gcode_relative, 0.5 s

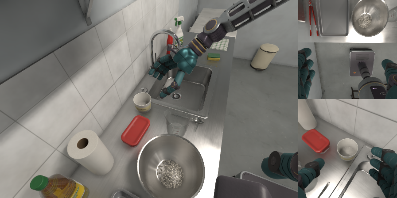R 1014 -201 184, 57 41 -71, 57 -82 -1, 137, tips 0 -84 232, 37 82 235, 0 82 235, -37 82 235. L 657 317 458, 0 0 -100, 0 -100 0, 202, tips 0 120 232, 37 -117 234, 0 -117 234, -37 -117 234. Camera 797 334 704, 32 -58 -75, -91 -42 -7

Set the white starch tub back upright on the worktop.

T1 G91 G1 X-0.1 Y2.9 Z0.9 A0.0 B0.0 C0.0 S138.3
T2 G91 G1 X-0.2 Y0.4 Z0.0
